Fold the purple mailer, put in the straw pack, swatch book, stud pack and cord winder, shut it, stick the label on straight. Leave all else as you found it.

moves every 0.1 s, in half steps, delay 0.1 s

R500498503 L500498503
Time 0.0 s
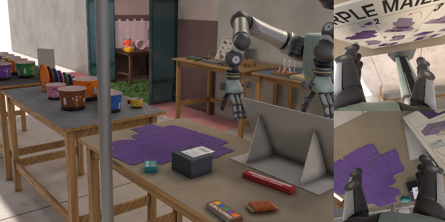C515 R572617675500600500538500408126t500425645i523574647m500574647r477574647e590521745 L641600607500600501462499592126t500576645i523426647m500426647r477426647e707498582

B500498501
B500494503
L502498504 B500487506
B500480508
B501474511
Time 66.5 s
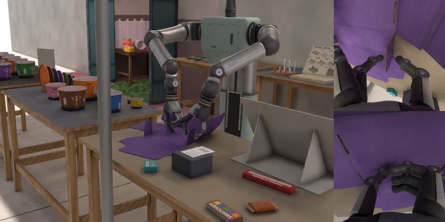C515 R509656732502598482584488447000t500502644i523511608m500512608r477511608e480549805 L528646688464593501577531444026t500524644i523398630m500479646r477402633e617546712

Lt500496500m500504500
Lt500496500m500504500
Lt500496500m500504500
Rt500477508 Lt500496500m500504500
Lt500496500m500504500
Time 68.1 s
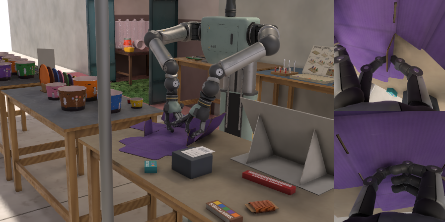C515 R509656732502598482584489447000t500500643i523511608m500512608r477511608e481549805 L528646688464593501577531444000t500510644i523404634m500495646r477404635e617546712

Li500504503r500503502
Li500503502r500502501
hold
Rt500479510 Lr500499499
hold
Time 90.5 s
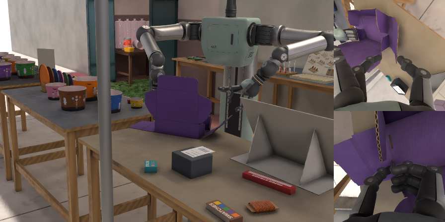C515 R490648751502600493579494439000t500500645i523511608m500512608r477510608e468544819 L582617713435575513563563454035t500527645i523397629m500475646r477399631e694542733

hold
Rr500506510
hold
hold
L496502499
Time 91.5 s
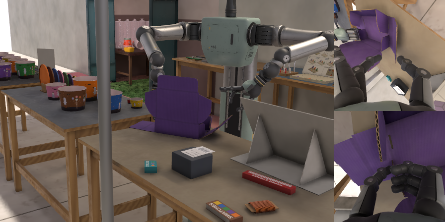C515 R490648751502600493579494439000t500500645i523511608m500512608r477510608e468544819 L582617713435575514563563454035t500527645i523397629m500475646r477399631e695543734

Re511512486 L379524523478490460500e331476398
L385518522480490464500
L397524522480490464500
L413542521481490463500
Rr500505509 L425554518480492464500
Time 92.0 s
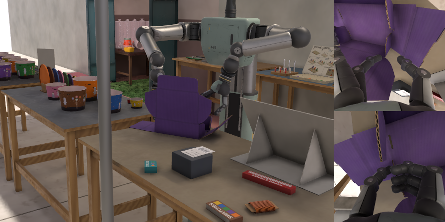C515 R490648751502600493579494440000t500500645i523511608m500512608r477511608e468544819 L553626718466594492584526453035t500527645i523397629m500475646r477399631e652537712

L453538512487496477500
L485512506496498492500
hold
Rr500504510
hold
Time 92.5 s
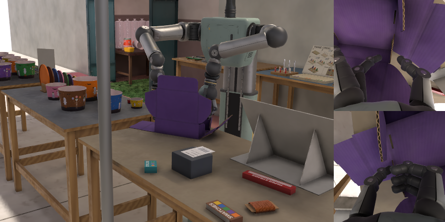C515 R490648751502600493579494440000t500500645i523511608m500512608r477511608e468544819 L545632720480597485588511455035t500527645i523397629m500475646r477399631e625537711

Rr500504510
L499512502t500497500m500503500r500498498
L499532504t500495500m500504500e487512500
L499544504m500504500
L499544502t500495500m500504500
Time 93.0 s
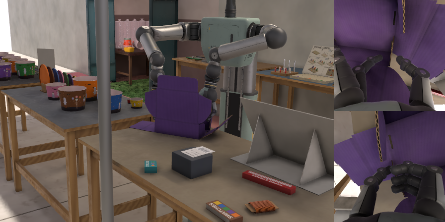C515 R490648751502600493579494439000t500500645i523511608m500512608r477510608e468544819 L545635720480597485588511454031t500525645i523397629m500477646r477400631e624538711

L500538500t500496500m500504500
L499524502t500496500m500504500
L500512500t500496500m500504500
Lt500496500m500504500
Lt500496500m500504500
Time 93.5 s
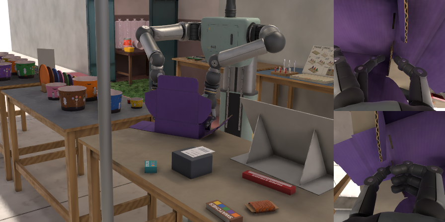C515 R490648751502600493579494439000t500500645i523511608m500512608r477510608e468544819 L545643720480597485588511454018t500519645i523397629m500483646r477400632e623543711

L499500502t500496500m500504500
Rr500505511 Lt500496500m500504500
Lt500496500m500504500
Lt500496500m500504500
Lt500496500m500504500
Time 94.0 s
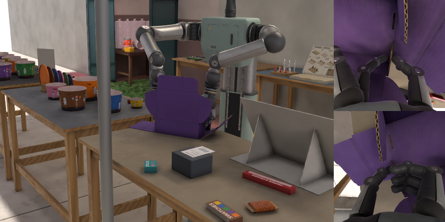C515 R490648751502600493579494439000t500500645i523511608m500512608r477510608e468544819 L545643720480597485588511454007t500514645i523397629m500489646r477400632e623543711

Rr500506510 Lt500501500m500504500
Lm500504500
L499502502t500499500m500502500
L500506503t500494498i500501501m500505497r500498498
L500508503t500488496i500504503m500513493r500501501
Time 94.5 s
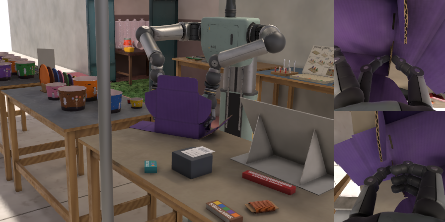C515 R490648751502600493579494439000t500500645i523511608m500512608r477510608e468544819 L545644720480597485588511454002t500513645i523397629m500494646r477400632e623543711

Lt500484492i500507506m500520488r500504503
Lt500484492i500506505m500521488r500506505
Li500506505r500506505
Lt500485493i500506505r500507505
R497518508 Li500506504r500504503
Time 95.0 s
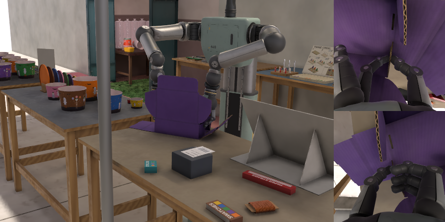C515 R490648751502600493579494439000t500500645i523511608m500512608r477510608e468544819 L545644720480597484588511454000t500510644i523405636m500495645r477407637e623544711

R497506508 Lr500504502
R494492508 Li500504502r500503502
R491478508r500504508 Li500505503
R493466512498496506500r500503506 Li500506503r500504502
R497456520486488512500r500499498 Li500506503r500502501
